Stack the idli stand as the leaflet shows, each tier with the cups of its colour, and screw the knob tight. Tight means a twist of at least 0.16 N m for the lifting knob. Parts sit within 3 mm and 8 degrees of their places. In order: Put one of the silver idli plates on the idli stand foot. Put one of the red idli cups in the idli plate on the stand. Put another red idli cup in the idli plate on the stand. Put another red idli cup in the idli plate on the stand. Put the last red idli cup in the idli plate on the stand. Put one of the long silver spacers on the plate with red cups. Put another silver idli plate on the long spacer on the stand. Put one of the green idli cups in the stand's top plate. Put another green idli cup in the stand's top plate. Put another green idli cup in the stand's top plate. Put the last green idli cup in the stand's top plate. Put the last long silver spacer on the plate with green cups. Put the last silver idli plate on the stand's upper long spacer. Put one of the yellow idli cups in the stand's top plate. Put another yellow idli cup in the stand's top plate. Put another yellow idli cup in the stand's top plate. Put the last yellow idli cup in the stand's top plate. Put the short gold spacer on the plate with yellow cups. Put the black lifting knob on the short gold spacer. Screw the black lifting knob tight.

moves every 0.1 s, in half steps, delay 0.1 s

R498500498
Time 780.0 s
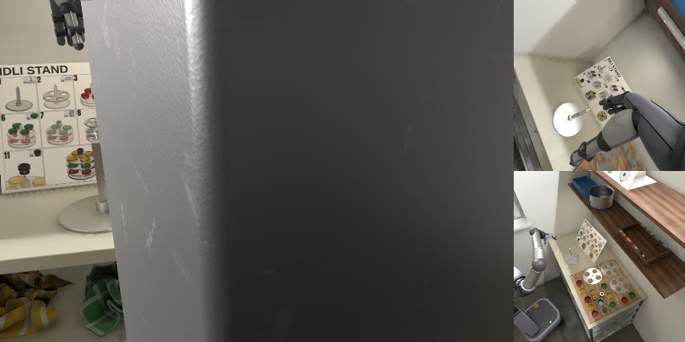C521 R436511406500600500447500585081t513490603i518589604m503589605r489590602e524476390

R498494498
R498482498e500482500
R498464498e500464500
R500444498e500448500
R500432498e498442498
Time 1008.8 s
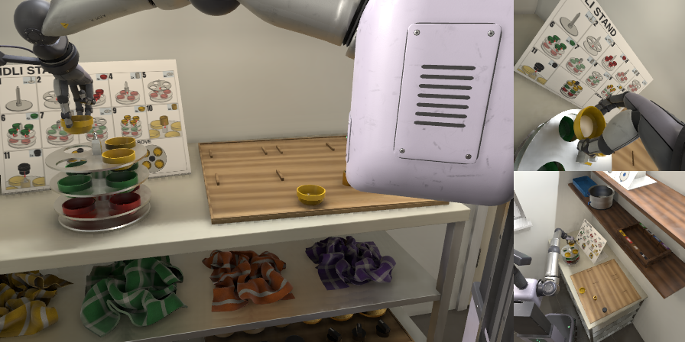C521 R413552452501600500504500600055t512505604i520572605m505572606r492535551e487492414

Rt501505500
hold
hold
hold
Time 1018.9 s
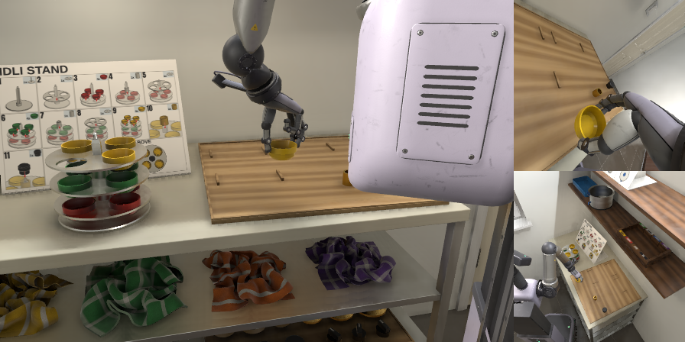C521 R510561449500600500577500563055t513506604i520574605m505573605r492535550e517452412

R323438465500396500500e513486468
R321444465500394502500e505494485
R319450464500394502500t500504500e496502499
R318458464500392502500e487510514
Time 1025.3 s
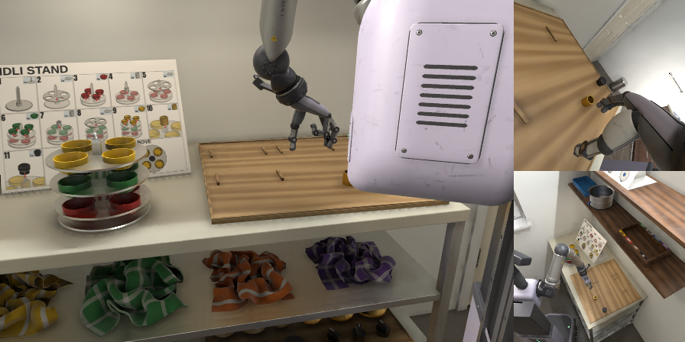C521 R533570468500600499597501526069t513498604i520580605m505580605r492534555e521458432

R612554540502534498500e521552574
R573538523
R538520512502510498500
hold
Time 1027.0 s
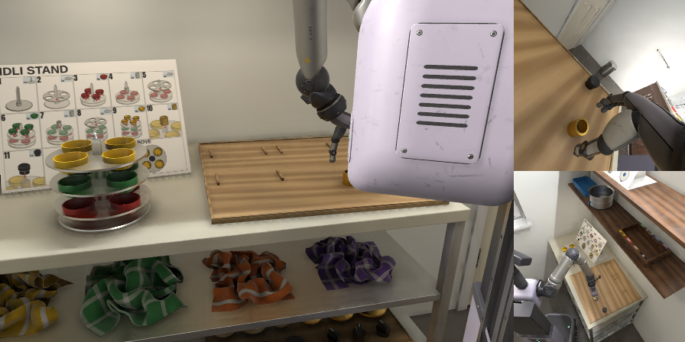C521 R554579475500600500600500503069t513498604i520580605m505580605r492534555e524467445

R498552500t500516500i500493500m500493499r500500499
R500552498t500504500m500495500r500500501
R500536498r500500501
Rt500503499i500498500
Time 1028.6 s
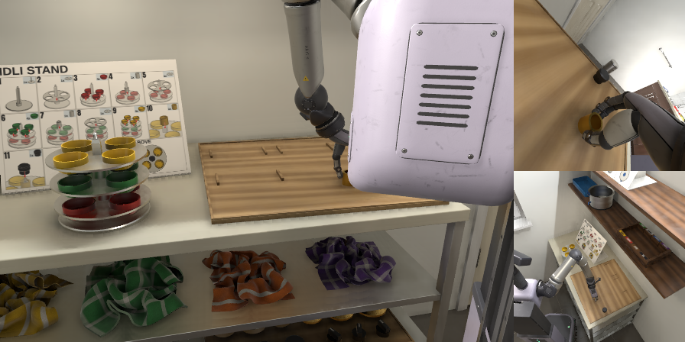C521 R554589476500600500600500503027t513520604i520559606m505559605r492534555e521475450

R500496498t501518494i499489497m500489496
R500490498r500500498
R500474498t501518495r500500498
R500454498t502518495r500500498
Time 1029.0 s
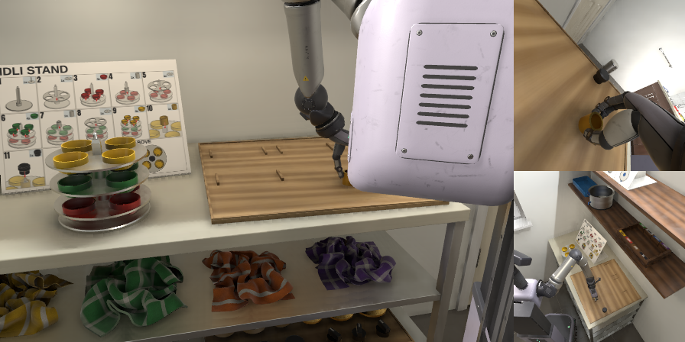C521 R554589476500600500600500503024t512522604i520558605m505558605r492534552e521475450

R500438498
R500434498m499491497r500500498e525446468
R500450498
hold
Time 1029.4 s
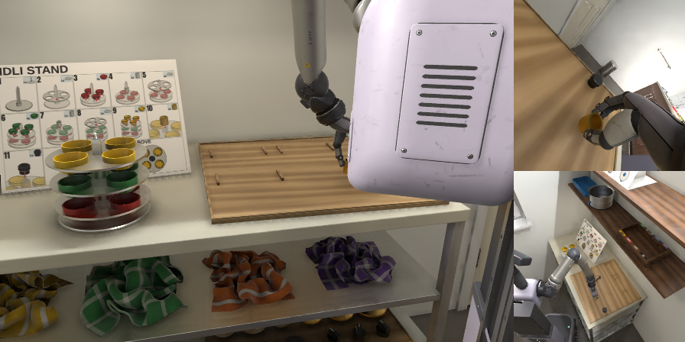C521 R554580476500600500600500503024t512522604i520558605m505558605r492534550e525467446

R500490498500500500500r500501498
hold
hold
hold
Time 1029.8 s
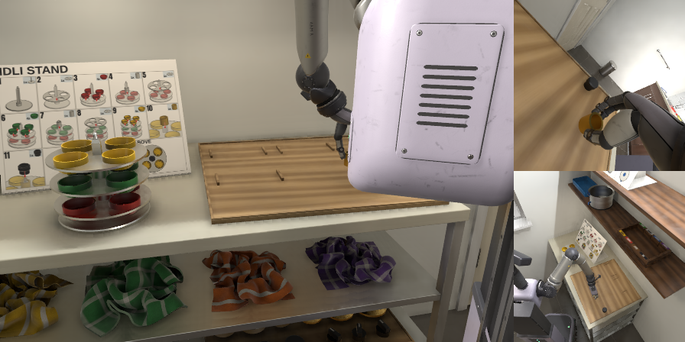C521 R554577476500600500600500503024t512522604i520558605m504558605r492535547e526465444

R465472491500482500500
R428448481500464500500
R384432470500442500500
R357432462500428500500e466446397
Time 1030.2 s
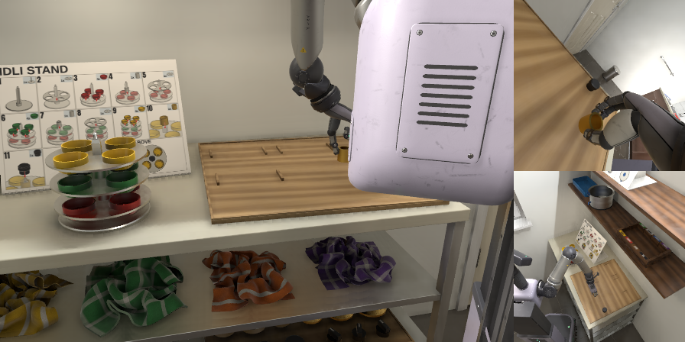C521 R548573474500600500599500514024t512522604i520558605m504558605r492535547e525462441

R341438459500418500500
R335444459500412500500
R331448457500410500500
R329452456500410500500e495476427
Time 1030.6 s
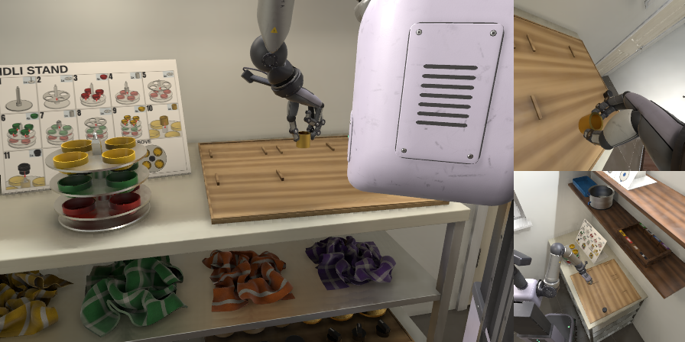C521 R523563468500600500583500556024t512522604i520558605m504557605r492535547e520454424

R327454456500412502500e496484442
R325456455500412502500e495490454
R325458455500412502500
R325460455500410500500
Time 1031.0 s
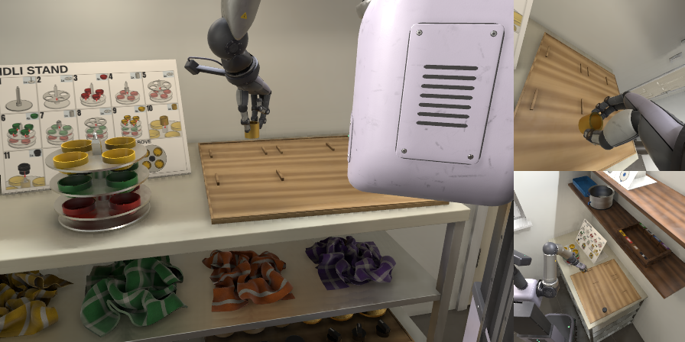C521 R495556462500600500546500589024t512522604i520558605m504557605r492535547e519451414

R325460455500410500500
R323462455500410502500e486510507
R323464455500410502500e480516518
R323468455500410502500e472526529
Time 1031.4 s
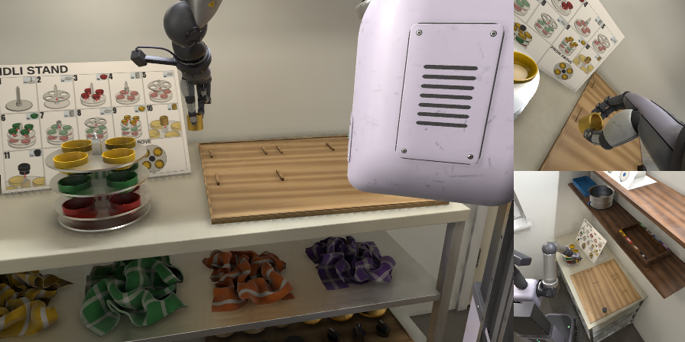C521 R467550455501600500498500600023t512522604i520558605m504557605r492535547e517451413

R323472455500410502500e467536542
R327476458500412502500e461546551
R342486463500420502500e456554552
R367498470500434502500e458558546
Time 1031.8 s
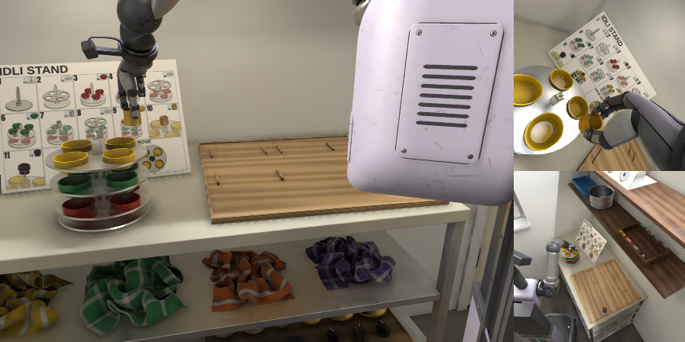C521 R439546447501600500450500587023t512522604i520558605m504557605r492535547e512456418

R414504480500456502500
R455504491
hold
hold
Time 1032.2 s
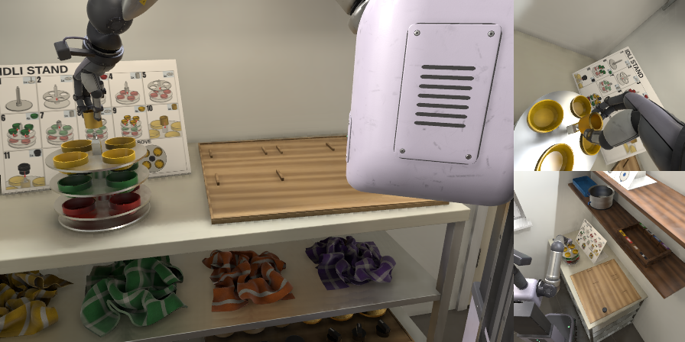C521 R425546444501600500431500572023t512522604i520558605m504557605r492535547e507464424

hold
hold
hold
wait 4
R503496496
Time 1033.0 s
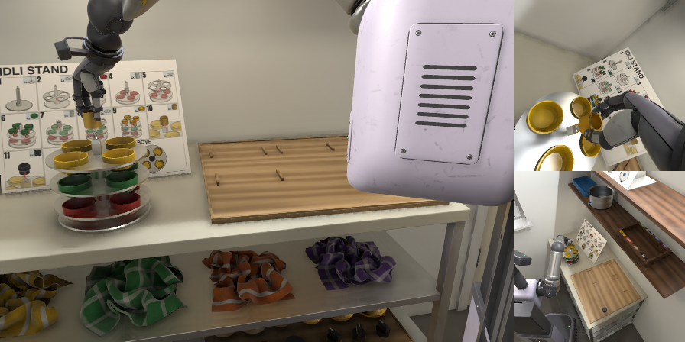C521 R424546444500600500431500572023t512522604i520558605m504557605r492535547e506464424

hold
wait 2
R503512496500500502500
R505526495
R505536495498500502500
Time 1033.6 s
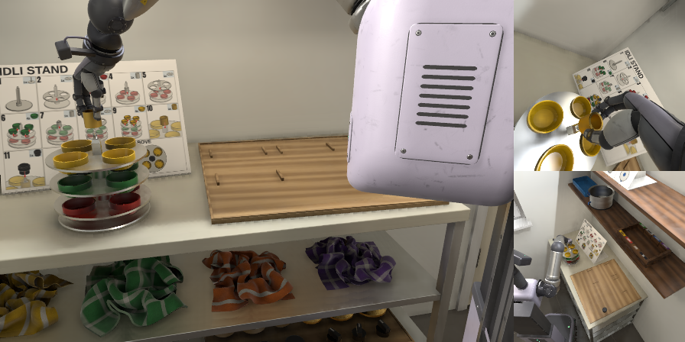C521 R425546444500600500431500572023t512522604i520558605m504557605r492535547e507464424

R503540496
R502540498
R502542498
R500540498
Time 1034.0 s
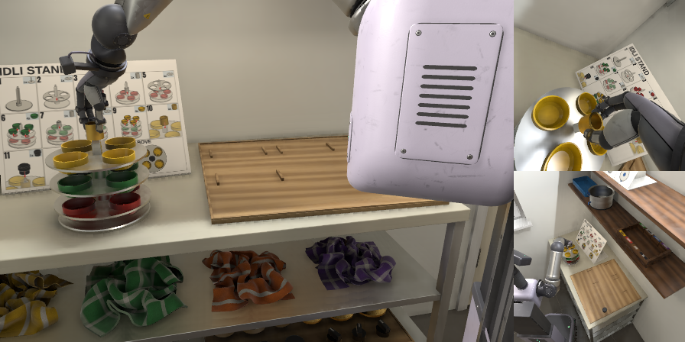C521 R425553444499600499431500572023t512522604i520558605m504557605r492535547e504466423

R501536496
R503524496
R503512496
hold
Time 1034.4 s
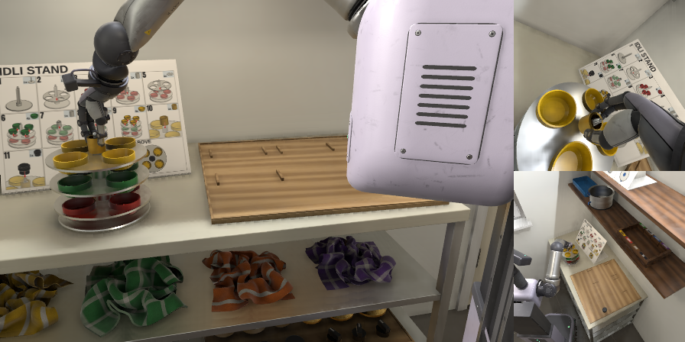C521 R425559444499600499431500572023t512522604i520558605m504557605r492535547e502469422

hold
hold
Rt502514496i498492498m501494498r500501500
R502496498t501505499i499497499m500498499
Rt500499500i500501500m500501500r500499500
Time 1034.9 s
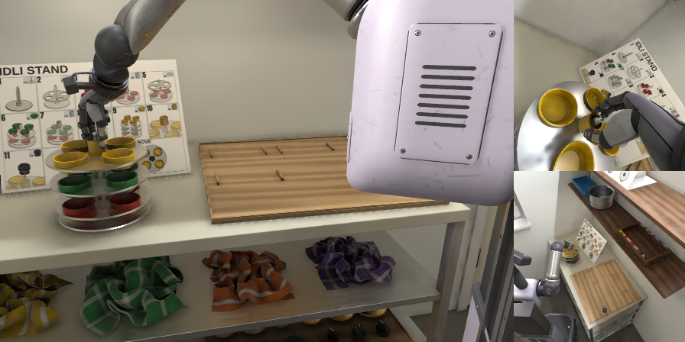C521 R425559444499600499431500572024t512522604i520558605m504557605r492535547e501469422

R502488498t500498500i500502500m500502500r500499500
R500458498t500497500i500503500m500503500e516482501
R508426500500504500500t500496500i500504500m500504500
R545416511502524500500t500491500i500508500m500508500r500499504
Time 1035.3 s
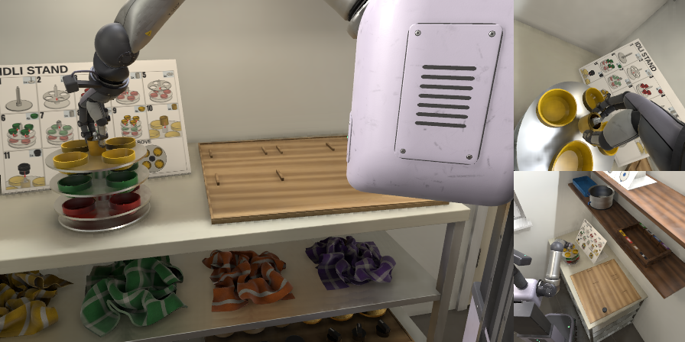C521 R425558444499600499431500572029t512519604i520561605m504560605r492535547e502468422

R589428525502550500500i500506500
R633456540500576498500m501504500r500499505e555434460
R657480549500590498500r500500505
R673500554500598498500
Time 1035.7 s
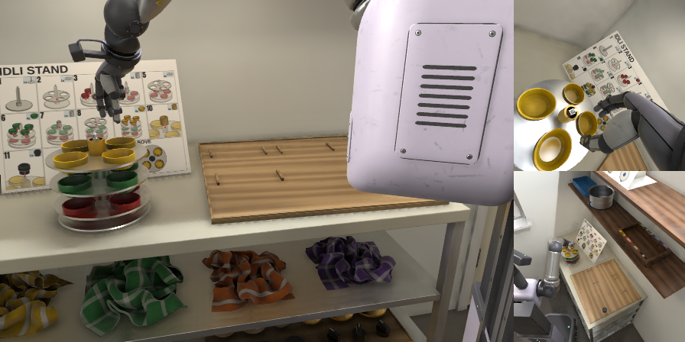C521 R436546447499600500447500585044t512511604i520568605m505568605r492534551e510459420

R678510556502600498500m500501500
R681516554502598498500r500500501e533472478
R681520552500596498500e529480490
R682522550500594498500e527486499
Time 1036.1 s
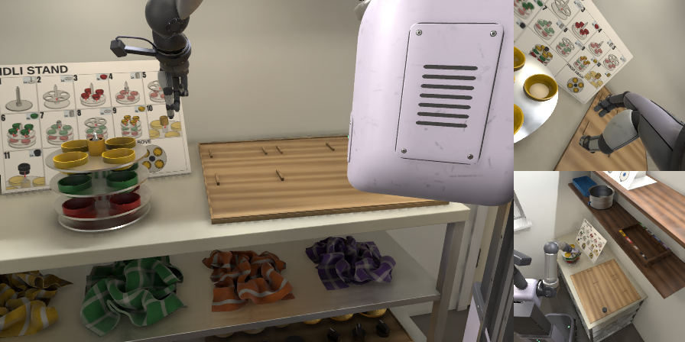C521 R463547456499600500498500600045t512511604i520568605m505568605r492534555e517452415

R682526550500592498500e524490511
R682528550500590498500e522494521
R682530548500588498500e520498531
R680530546500584498500e520504541
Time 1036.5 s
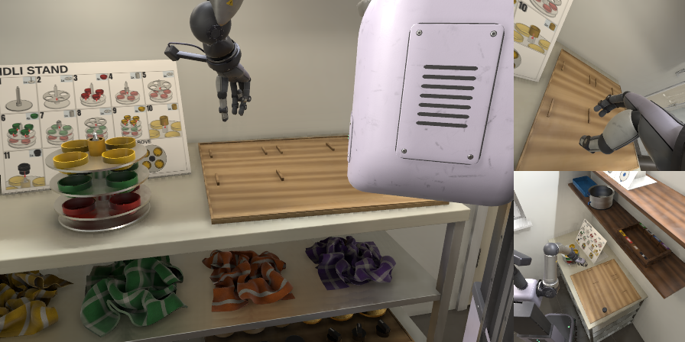C521 R492551465499600500547500588046t512510604i520568605m505569605r492534555e522450416

R680532546500582498500e522508550
R679534544500580498500e524514560
R679536542500578498500e527520567
R679540542500574498500e531524576
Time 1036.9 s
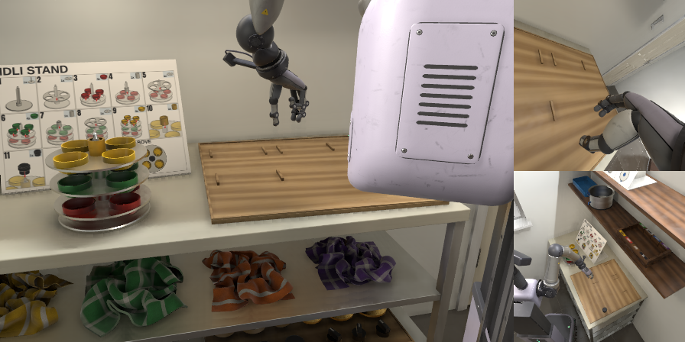C521 R520556472499600500581501558046t512510604i520568605m505569605r492534555e526450423

R680542540500572498500e536532581
R680544540500568498500e545540587
R680548540500566498500e555548591
R678554537500564498500e564556593
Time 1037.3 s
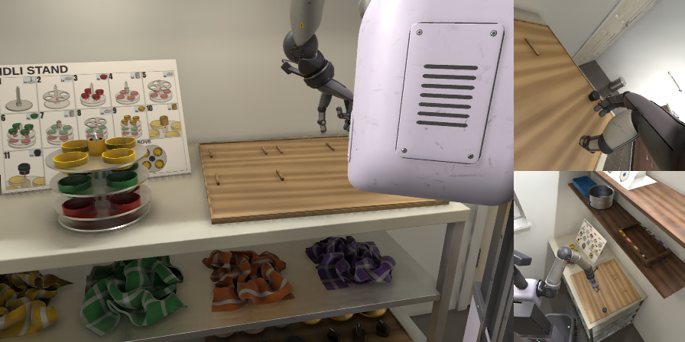C521 R549563479499600499598501522046t512510604i520568605m505569605r492534555e532455435

R672560536502560498500
R651568530502550498500
R622572523502538498500
R577554514502524498500
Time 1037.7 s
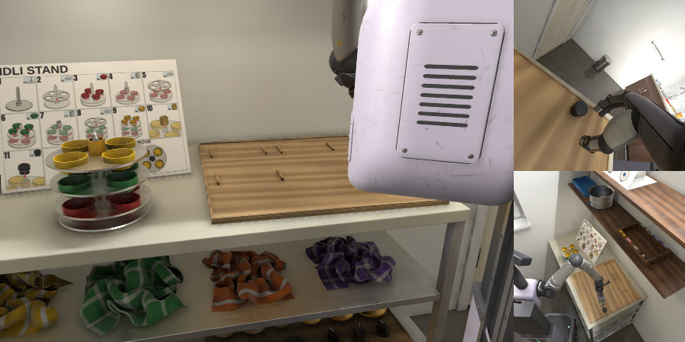C521 R576572485499600499599501488046t512510604i520568605m505569605r492534555e543464450

R540530506
hold
hold
R500498498500500498500
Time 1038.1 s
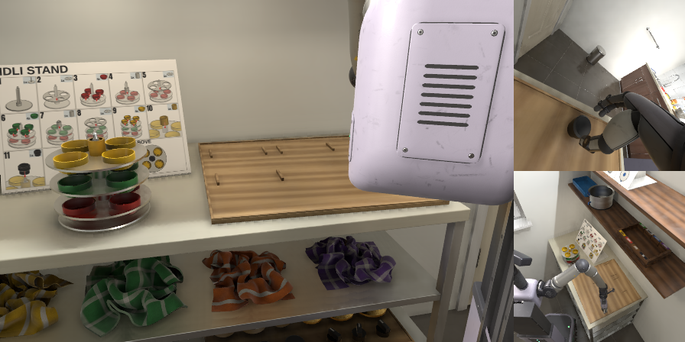C521 R586580487499600500597501478046t512510604i520568605m505569605r492534555e548471456

hold
hold
hold
hold
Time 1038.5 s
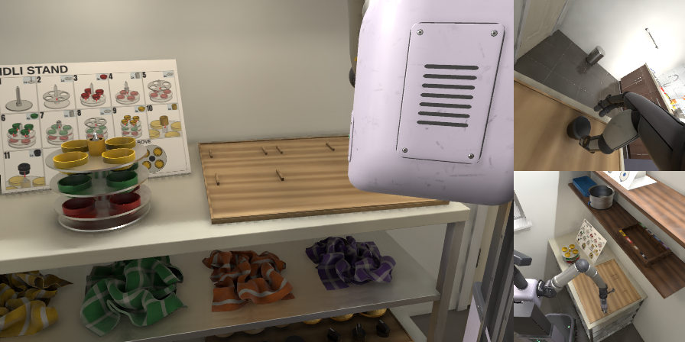C521 R586580487500600500597500478046t512510604i520568605m505569605r492534555e548471456

hold
R498498500
R496498501
hold
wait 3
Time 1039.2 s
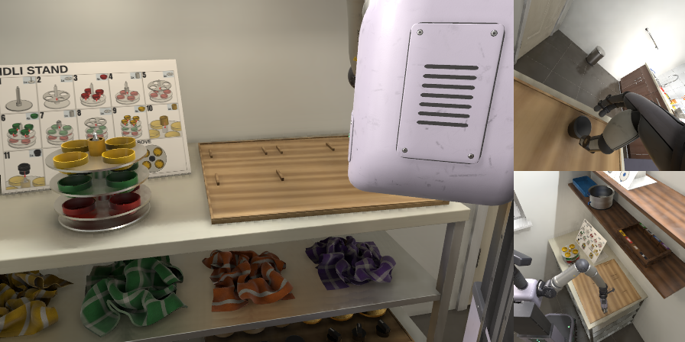C521 R585579488500600500597500478046t512510604i520568605m505569605r492534555e548471456

R501518496t500495500i499505500m500504500
R501534496
R501548496
R498548498i500501500
R498534498
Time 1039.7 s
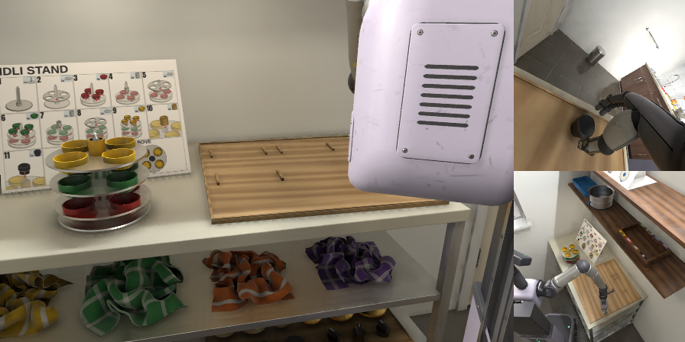C521 R586584487500600500597500478054t512506604i520573605m505572605r492534555e548474458

hold
hold
hold
hold
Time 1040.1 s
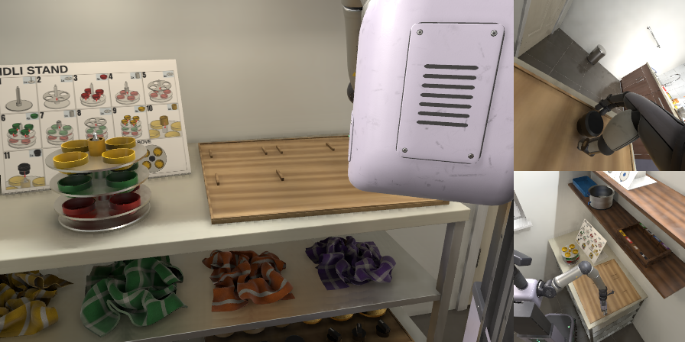C521 R585588487500600500597500478055t512506604i520573605m505572605r492534555e548478460

R498500500t500510500i500491500m500492500
Rt500513500i500488500m500488500
Rt500512500i500488500m500488500
R500500498t500501500i500499500m500498500
Rt501509498i500496499m500498499r500500499
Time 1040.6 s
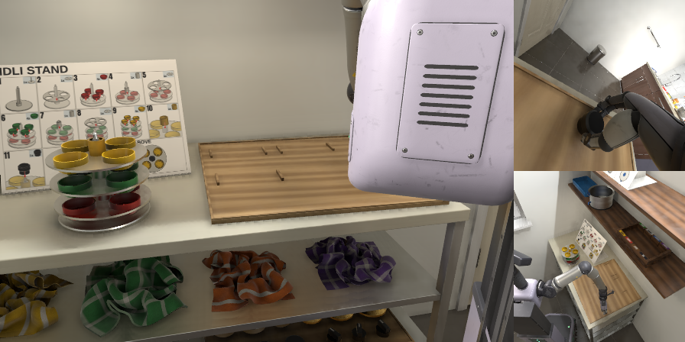C521 R585588487500600500597500478035t512515604i520563606m505563605r492534555e548478460

Rt502521495i499491498m500493497r500500497
R498496498t503527492i499487497m500489496
R498490500r500500498
R498472498t502527492i498484496m499486496r500500498
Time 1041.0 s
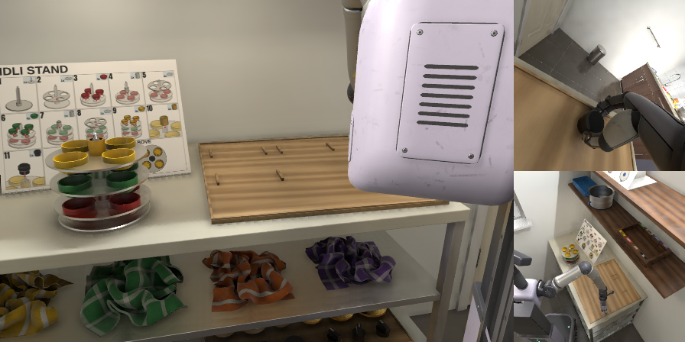C521 R585589487500600500597500478033t513517604i520563605m505562604r492534553e548478460

R500454498r500500498
R500438498r500500498
R498434498t503527491r500500498e500454471
R498450498e499466477
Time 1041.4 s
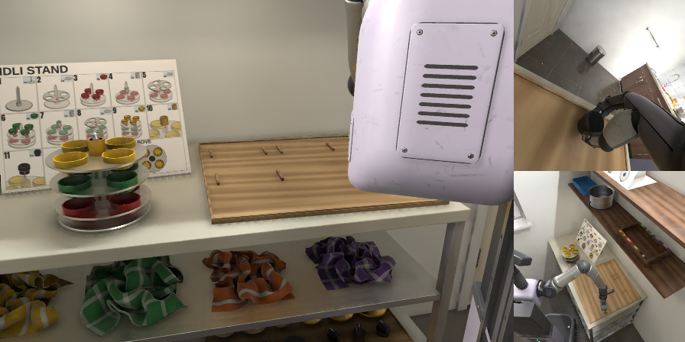C521 R585583487500600500597500478032t512517604i520562605m504561605r492534551e548473458

Rm500488496r500501498e499482487
hold
R500496500
hold
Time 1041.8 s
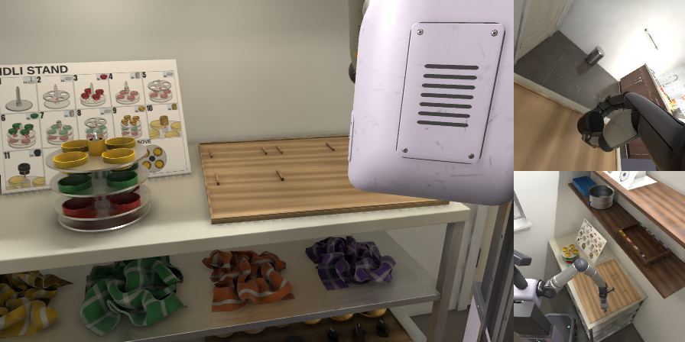C521 R585577487500600500597500478032t512517604i520562605m504561605r492535548e548469455

Rr500501499
R498484498
R498458498
R498438498
